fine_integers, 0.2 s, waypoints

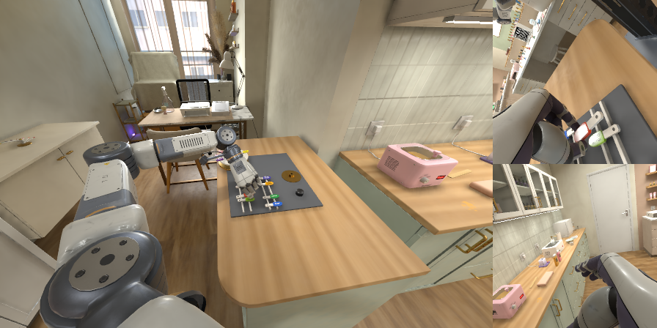R 406 -349 424, 73 41 -55, 62 -74 28, 96, tips 15 -12 123, 21 106 124, 4 106 125, -13 107 122, -28 104 102. L 453 357 61, 34 -19 -92, 49 87 0, 6, tips 15 -32 125, 15 -61 126, 6 -44 67, -9 -41 60, -21 -41 54. Base. Head 43 34. Camera 115 60 496, 61 56 -56, 68 -73 0
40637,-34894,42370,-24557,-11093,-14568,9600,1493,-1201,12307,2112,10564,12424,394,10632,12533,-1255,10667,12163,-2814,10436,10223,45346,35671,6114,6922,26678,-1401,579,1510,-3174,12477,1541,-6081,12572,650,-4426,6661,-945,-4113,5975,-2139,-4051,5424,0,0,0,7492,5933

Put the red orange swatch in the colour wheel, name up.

40633,-34863,42381,-24560,-11096,-14568,9600,1492,-1200,12307,2112,10562,12425,393,10631,12533,-1256,10666,12164,-2815,10434,10224,47933,40612,8221,3487,27148,-676,0,1588,-3837,12331,1635,-5512,12386,650,-4426,6761,-953,-4129,5958,-2112,-4050,5412,0,0,-3,7478,5935
